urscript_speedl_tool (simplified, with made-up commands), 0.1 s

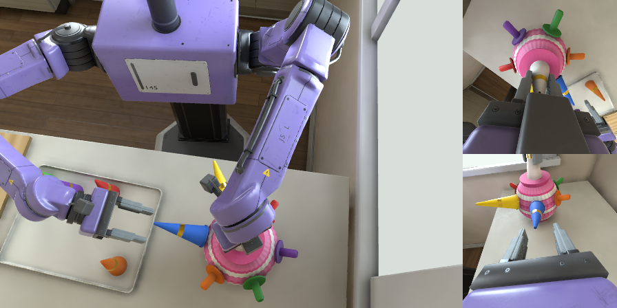R -202 771 147, 87 45 -17, -15 -9 -99, 53. L 12 710 113, 1 100 -1, -88 0 -48, 33. Base. Camera 927, -1 93 38, 100 1 0

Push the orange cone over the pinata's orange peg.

right: speedl(in_tool([-0.049, 0.056, -0.031, 0.23, -0.66, -0.20]), a=5)
right: rq_move(111)
left: speedl(in_tool([-0.006, 0.004, -0.002, 0.01, -0.03, 0.54]), a=5)
left: rq_move(192)
set_base([0.000, 0.000, 0.00])
